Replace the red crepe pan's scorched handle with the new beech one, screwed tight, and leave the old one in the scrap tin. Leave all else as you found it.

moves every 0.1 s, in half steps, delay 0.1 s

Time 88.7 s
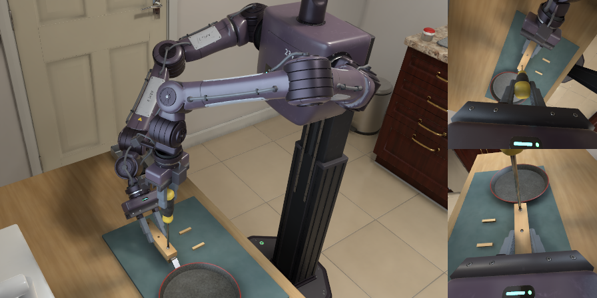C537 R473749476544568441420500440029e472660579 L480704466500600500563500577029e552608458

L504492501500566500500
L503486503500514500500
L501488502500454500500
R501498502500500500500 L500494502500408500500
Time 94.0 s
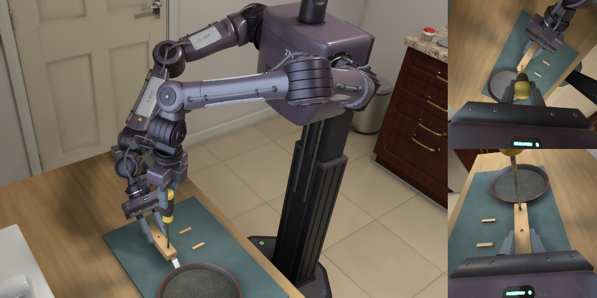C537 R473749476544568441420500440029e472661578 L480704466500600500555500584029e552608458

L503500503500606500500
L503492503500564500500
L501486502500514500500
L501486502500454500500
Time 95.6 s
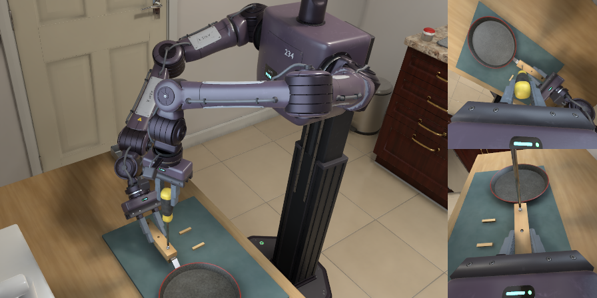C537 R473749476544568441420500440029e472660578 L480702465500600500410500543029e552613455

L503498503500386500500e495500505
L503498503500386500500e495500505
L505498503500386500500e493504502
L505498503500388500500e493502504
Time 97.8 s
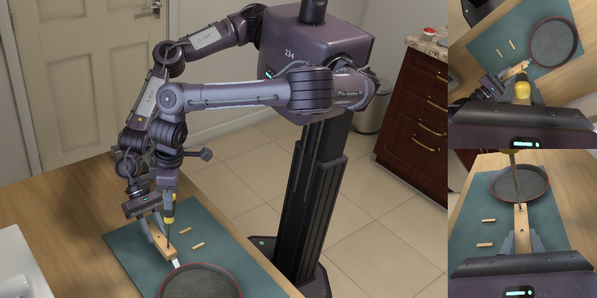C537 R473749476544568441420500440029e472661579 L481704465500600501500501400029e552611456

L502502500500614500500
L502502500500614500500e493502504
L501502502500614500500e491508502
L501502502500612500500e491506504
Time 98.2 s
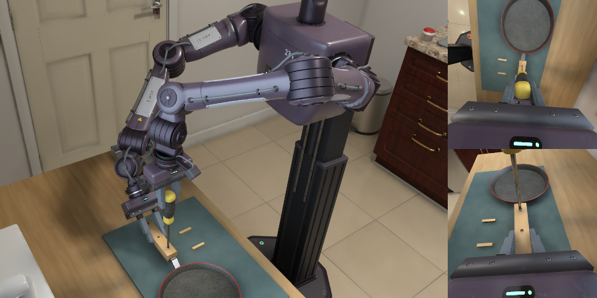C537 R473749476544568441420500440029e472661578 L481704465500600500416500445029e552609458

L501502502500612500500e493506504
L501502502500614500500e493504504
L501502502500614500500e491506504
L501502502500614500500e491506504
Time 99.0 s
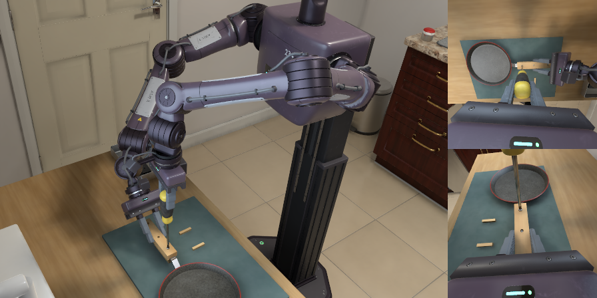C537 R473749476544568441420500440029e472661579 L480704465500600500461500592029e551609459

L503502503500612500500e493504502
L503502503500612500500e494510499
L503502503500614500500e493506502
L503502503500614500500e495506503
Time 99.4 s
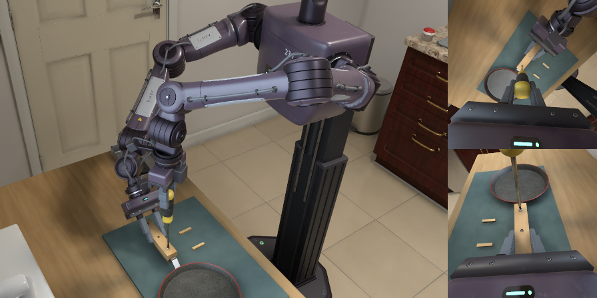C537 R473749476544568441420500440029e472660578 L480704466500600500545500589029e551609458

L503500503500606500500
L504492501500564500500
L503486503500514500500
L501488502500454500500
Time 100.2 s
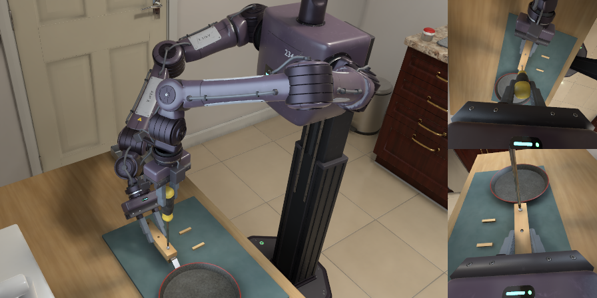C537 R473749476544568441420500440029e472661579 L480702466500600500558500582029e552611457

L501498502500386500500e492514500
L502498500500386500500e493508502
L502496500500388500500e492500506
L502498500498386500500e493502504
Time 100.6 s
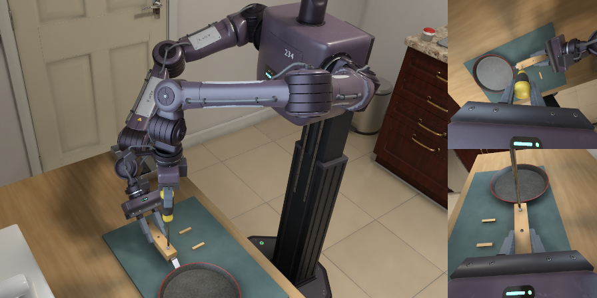C537 R473749476544568441420500440029e472660579 L480702465500600500475500597029e552613456

L502498500498386500500e493502504
L504498501500388500500e495500505
L503498503500388500500e495504503
L504498501500386500500e493506502
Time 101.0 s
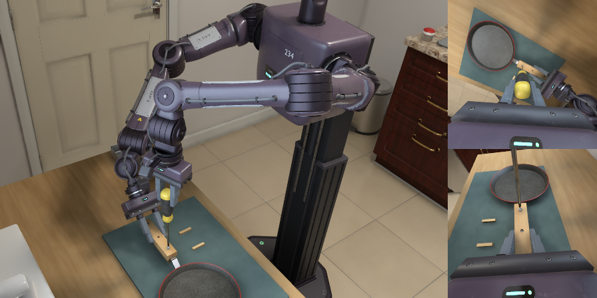C537 R473749476544568441420500440029e472660579 L480702465500600500410500543029e552613456

L504498501500386500500e495502503
L505498503500386500500e495498505
L505498503498386500500
L503498503498388500500e493504504
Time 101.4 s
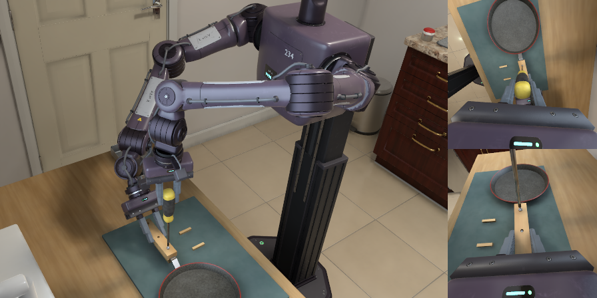C537 R473749476544568441420500440029e472660579 L481702465500600500409500458029e553613455

L503498503500386500500e495498505
L503498505500386500500e495500505
L503498505500388500500e493506502
L503498505500388500500e493504502
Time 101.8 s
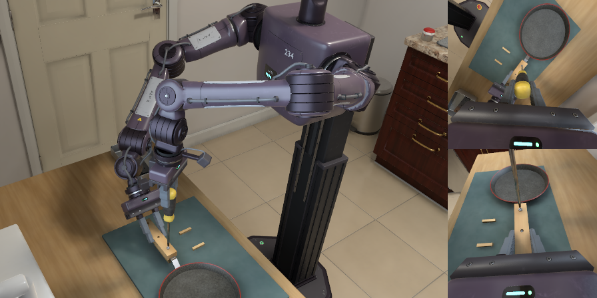C537 R473749476544568441420500440029e472660579 L481702465500600500474500403029e553613455

L503498503502394500500
L503498503500434500500
L501498502500478500500
hold
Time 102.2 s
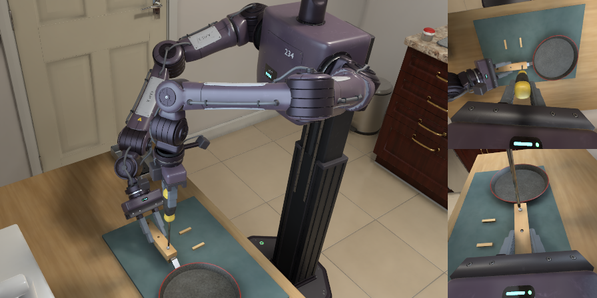C537 R473749476544568441420500440029e472660578 L481702465500600500544500410029e553615454

L501498502500500500500
L503500503
L503508503
L502512500500508500500
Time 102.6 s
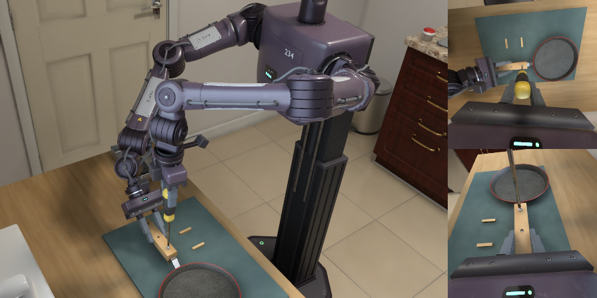C537 R473749476544568441420500440029e472660578 L481702465500600500545500411029e553615454

L502508500500548500500e491492510
L502502500500590500500e492480516
L502502500498610500500
L502502500498614500500
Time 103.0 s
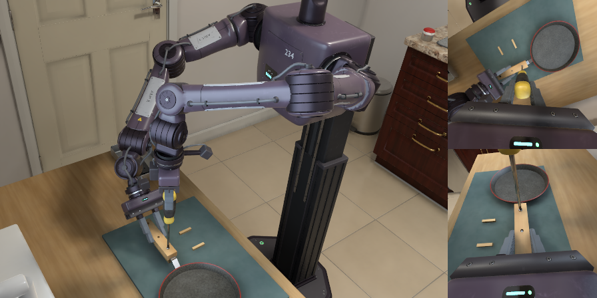C537 R473749476544568441420500440029e472660579 L481704465500600501511501401029e553613455

L502502500500614500500
L502502500500614500500
L501502502498614500500e492498508
L501502502498612500500
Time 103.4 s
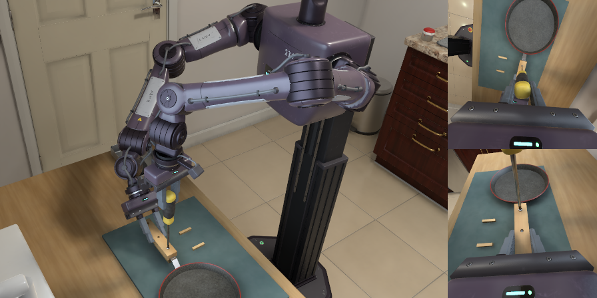C537 R473749476544568441420500440029e472661578 L481704465500600501423501436029e552609458

L502502500500614500500e491504504
L502502500500614500500e492510500
L501502502500614500500e491510502
L501502502500614500500e491508504
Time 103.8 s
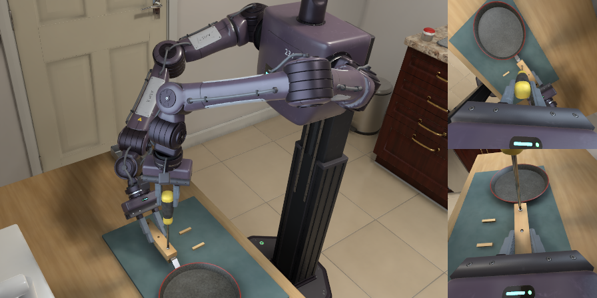C537 R473749476544568441420500440029e472660578 L480704465500600500402500518029e552609458

L501502504498614500500e493504504
L503502505498612500500e492502506
L503502503500612500500e493506502
L503502503500614500500
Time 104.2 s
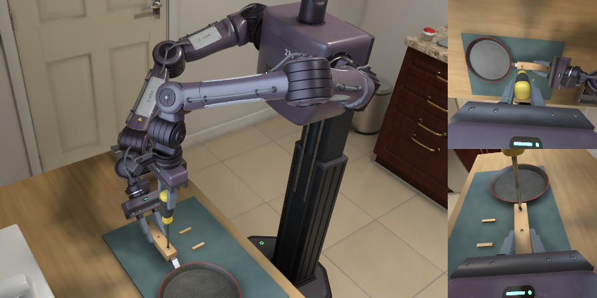C537 R473749476544568441420500440029e472661578 L480704465500600500451500587029e551609458

L503502503500614500500e493502504
L503502503498614500500e494512499
L503502503500614500500
L504502501500614500500e495504503
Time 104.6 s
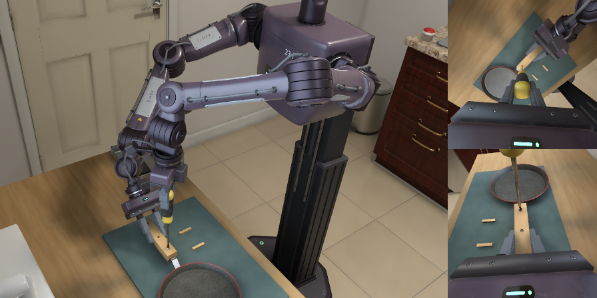C537 R473749476544568441420500440029e472660578 L480704466500600500535500594029e551609458

L503502503500614500500e494512499
L503500503500604500500
L504492501500564500500
L503486503500514500500
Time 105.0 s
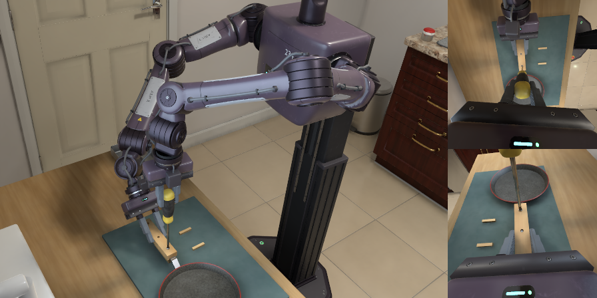C537 R473749476544568441420500440029e472660578 L480704466500600501592500540029e552608459

L501486502498454500500
L500494502498408500500
L502498500500390500500
L502498500500388502500e496522493
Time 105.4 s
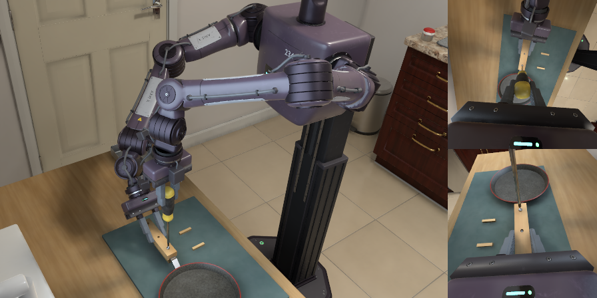C537 R473749476544568441420500440029e472660578 L480702466500600500574500567029e552609458

L502498500500388502500
L501498502500388500500e489512501
L502498500500386500500
L500498500500386500500e490502506
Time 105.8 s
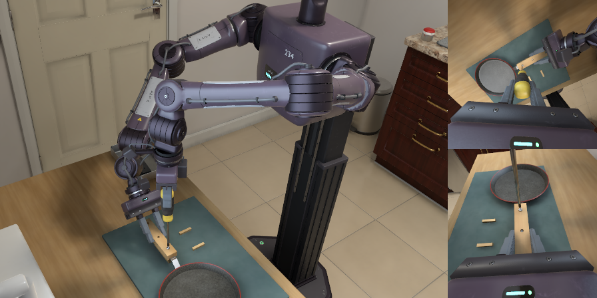C537 R473749476544568441420500440029e472660579 L480702465500600500485500599029e552613456

L502500499500388500500e492500506
L502496500500388500500e492500506
L505498503500386500500e493502504
L504498501500386500500e493502504
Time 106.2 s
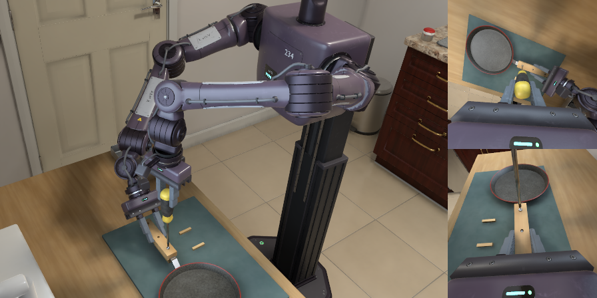C537 R473749476544568441420500440029e472660579 L480702465500600500421500561029e552613456

L504498501500386500500e493502504
L504498501500386500500e493504504
L505498503500386500500e493500504
L505498503500388500500
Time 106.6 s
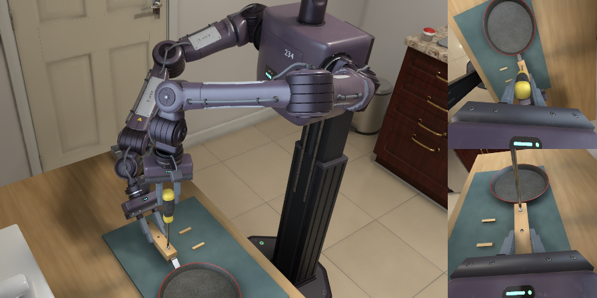C537 R473749476544568441420500440029e472660579 L481702465500600500402500478029e553613455

L503498503500388500500e493504504
L503500503500386498500e492502506
L503496505500386500500e492500506
L503498505500386500500e495498505
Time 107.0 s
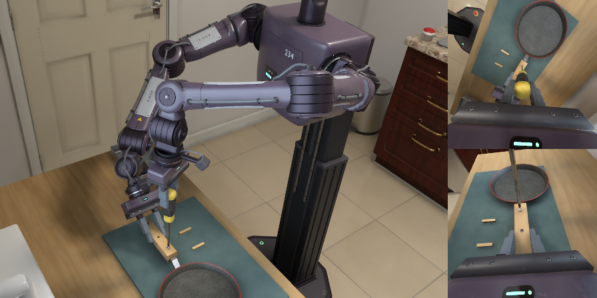C537 R473749476544568441420500440029e472660579 L481702465500600500453500412029e553613455

L503498505500386500500e493504502
L503498505500394500500
L503498503500436500500
L502498500500478500500
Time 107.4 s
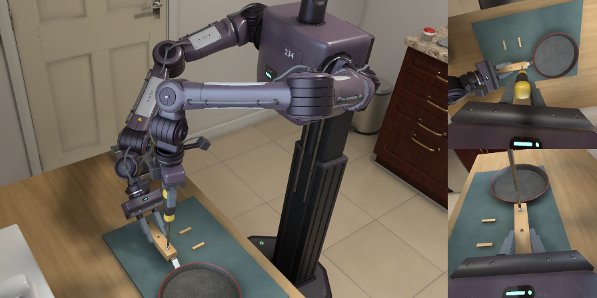C537 R473749476544568441420500440029e472660578 L481702465500600500536500407029e553614455

hold
hold
L503506505
L503514505500508500500
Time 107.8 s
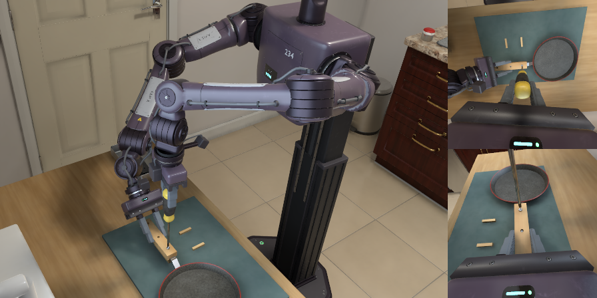C537 R473749476544568441420500440029e472660578 L481702465500600500545500411029e553615454

L501510502500548500500e491494510
L502502500500592500500e492480516
L502502500500610500500
L502502500500614500500
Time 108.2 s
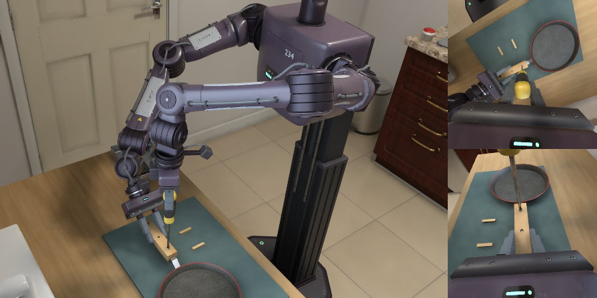C537 R473749476544568441420500440029e472661579 L481704465500600501510500401029e553613455

R501498502 L502502500500614500500
L501502502500614500500
L501502502498614500500e489496510
L501502502500614500500e490504506
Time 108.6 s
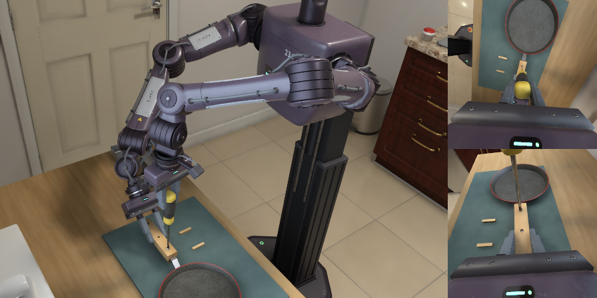C537 R473749476544568441420500440029e472661579 L481704465500600500423500436029e552609458

L502502500500614500500e491508502
L501502502500612500500e491510502
L501502502500612500500
L501502502500614500500e491506504
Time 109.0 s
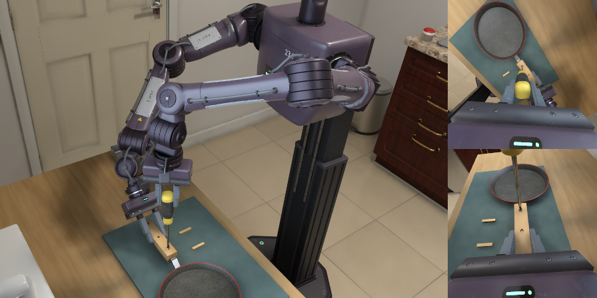C537 R473749476544568441420500440029e472661579 L480704465500600500402500518029e552609458

L501502504500614500500e492510500
L501502502500614500500e491506504
L503502503500614500500e493506502
L503502505500614500500e493506502
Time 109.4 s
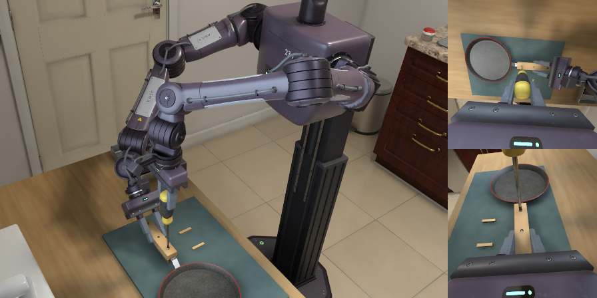C537 R473749476544568441420500440029e472660579 L480704465500600500451500587029e551609458

L503502505500614500500e493504504
L503502503500612500500e493506502
L503502503500612500500e495504503
L505502503500614500500e496506501
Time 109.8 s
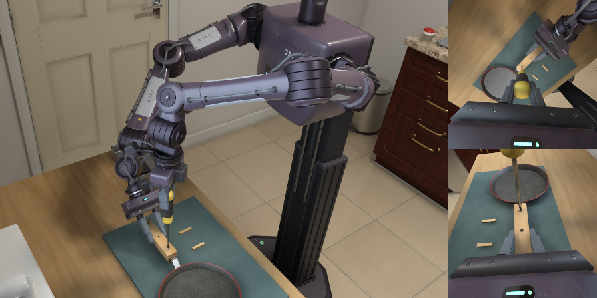C537 R473749476544568441420500440029e472660579 L480704466500600500535500594029e551609458

L505502503500614500500e496504501
L503500503500606500500e495502503
L503492503500566500500
L503486503500514500500
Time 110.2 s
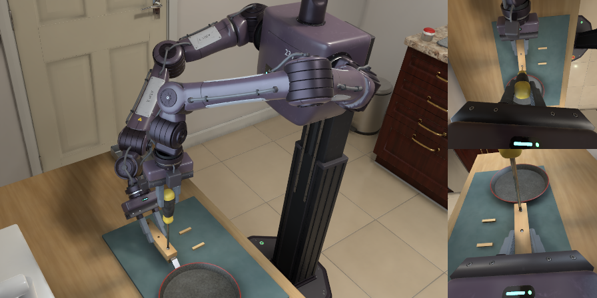C537 R473749476544568441420500440029e472661579 L480704466500600500592500540029e552608458

L501486502500454500500
L502494500500408500500
L500498500500390500500e491522496
L500498500500386500500
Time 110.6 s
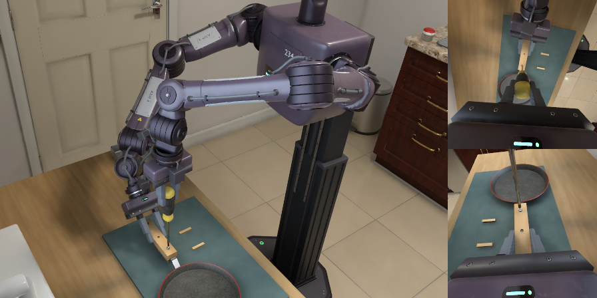C537 R473749476544568441420500440029e472661579 L480702466500600500574500567029e552610457

L500498502498386500500
L502498500498388500500e491510502
L502498500500388500500e493502504
L501498502500388500500e493502504
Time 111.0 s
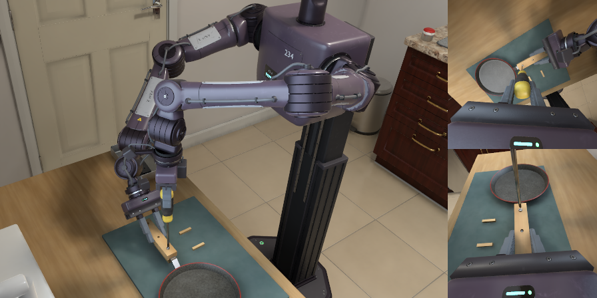C537 R473749476544568441420500440029e472660579 L480702465500600500485500599029e552613456

L504498501500386500500e493502504
L504498501500386500500e495502503
L504498501500386500500e493504502
L504498501498388500500e493506502
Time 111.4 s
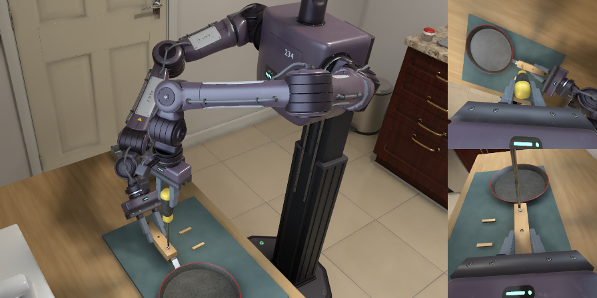C537 R473749476544568441420500440029e472660579 L480702465500600500421500561029e552613456

L504498501498388500500e493502504
L503498503500386500500e493504504
L503498503500386500500e495500505
L504498501500386500500e495502503
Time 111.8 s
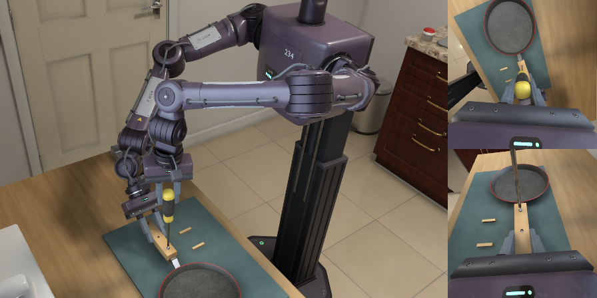C537 R473749476544568441420500440029e472660579 L481702465500600500402500479029e552613455

L503496503500386500500e495502503
L505498503500388500500e493506502
L503498505500388500500e493506502
L503498505500386500500e493502504
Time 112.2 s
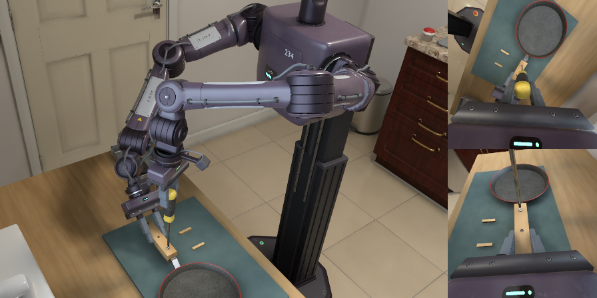C537 R473749476544568441420500440029e472660579 L481702465500600500453500412029e553613455

L503498505500386500500e493502504
L503498505500394500500
L503498503500436500500
L502500500500478500500
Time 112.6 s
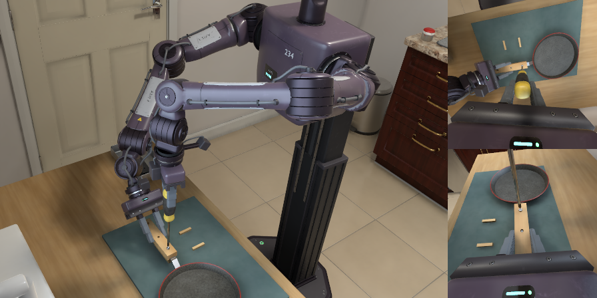C537 R473749476544568441420500440029e472660579 L481702465500600500541500409029e553614455

L501498502
hold
hold
hold
L501508502
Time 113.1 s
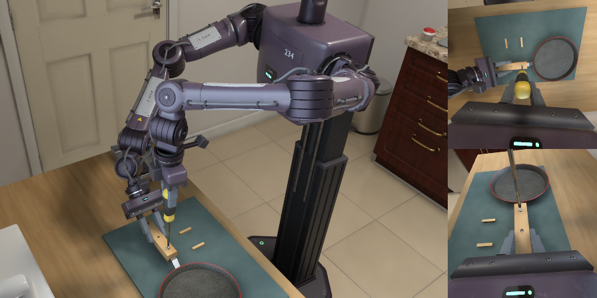C537 R473749476544568441420500440029e472660579 L481702465500600500545500411029e553615454

L501516502500508500500
L501512502500548500500e491494510
L502504500500590500500e492480515
L502504500500610500500
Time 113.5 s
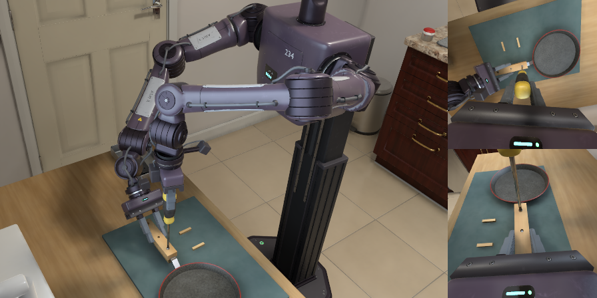C537 R473749476544568441420500440029e472660579 L481704465500600501530500405029e552615455

L502504500500616500500
L502504500500616500500
L502504500500614500500
L501504502500614500500e492498508
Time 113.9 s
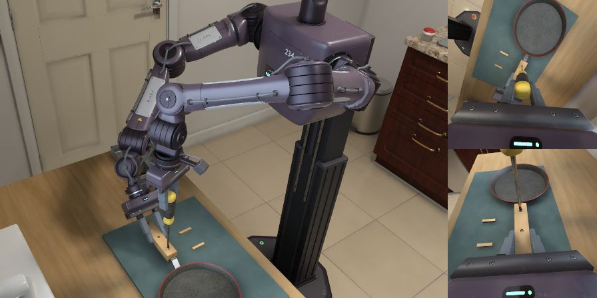C537 R473749476544568441420500440029e472660578 L481704465500600501439501421029e552610457

L501504502500614500500
L501504502500616500500e493508502
L501504502500616502500
L501504502500614500500e493506502
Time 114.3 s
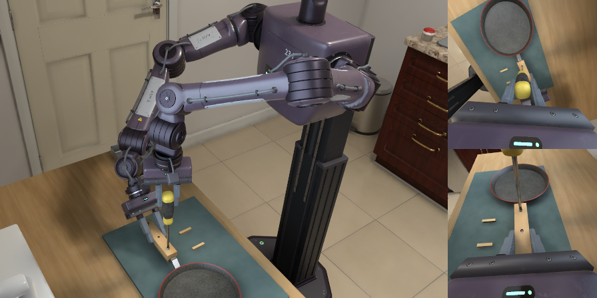C537 R473749476544568441420500440029e472660578 L480704465500600500400500496029e551609458

L501504502500614500500e492512500
L501504502500614500500e494510500
L503504503500614500500e493506502
L503504505500616500500e493506502
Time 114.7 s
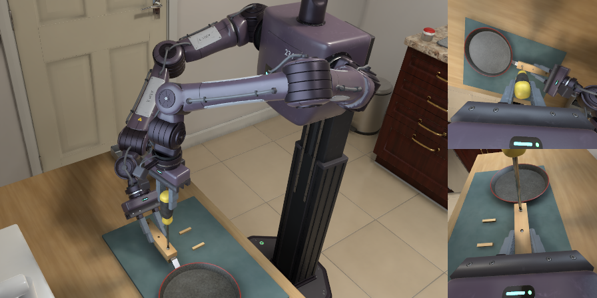C537 R473749476544568441420500440029e472661578 L480704465500600500432500574029e551609458

L503504505500616500500e493506502
L503504503500616500500e493506502
L503504503500614500500e495504503
L505504503500614500500e495502503
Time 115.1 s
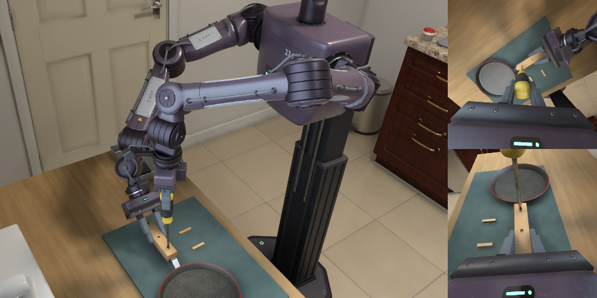C537 R473750476544568442420500440029e472660578 L480704465500600500514500599029e551609458

L505504503500616502500e496504501
L505504503500616500500e496506501
L503502503500608500500e493506502
L504494501500568500500
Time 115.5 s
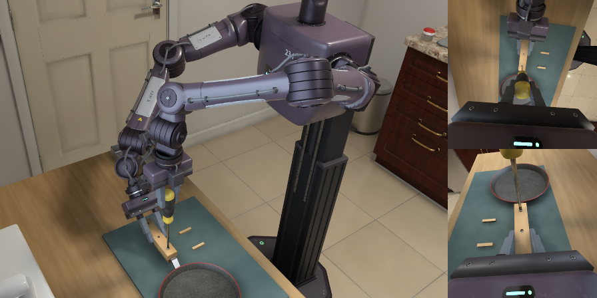C537 R473749476544568442420500440029e472660578 L480704466500600500584500554029e552609458

L504486501500518500500
L501484502500458500500
L501486502498410500500
L501496502498390500500e490520498
